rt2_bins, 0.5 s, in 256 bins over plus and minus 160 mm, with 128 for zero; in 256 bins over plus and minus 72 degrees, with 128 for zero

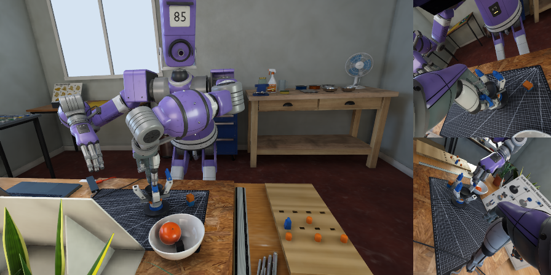R 416 -258 171, 0 -1 -100, 70 71 -1, 96, tips 15 -12 123, 21 106 124, 4 106 125, -13 107 122. L 513 -14 155, 1 1 -100, 86 51 1, 8, tips 15 -33 124, 25 -56 126, 6 -55 125, -10 -43 56. Base. Camera 1081 223 479, -94 -11 -32, -11 99 -4

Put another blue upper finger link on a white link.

0 128 128 128 128 128 128 0 128 128 128 128 128 128 128 128 128 128 128 128 128 128 122 128 128 128 255 128 128 128 128 129 127 128 128 129 128 128 128 128 128 128
